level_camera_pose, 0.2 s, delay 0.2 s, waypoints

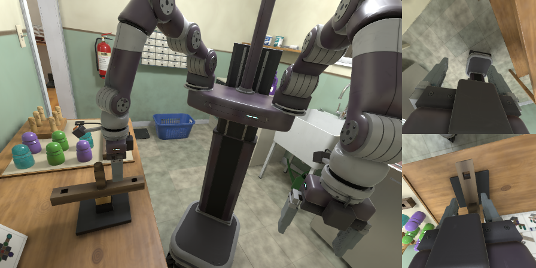R -202 397 458, -1 100 -1, 40 0 -92, 55. L 267 312 237, 0 100 0, -93 0 36, 94. Base. Camera 1351, 7 45 89, 99 -15 0
R450599365499600499540500408055 L567578309500600500407500536094 B500500500

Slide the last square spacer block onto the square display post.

R440600389500600499511499401055 L566578309500600500407500536094 B500500501
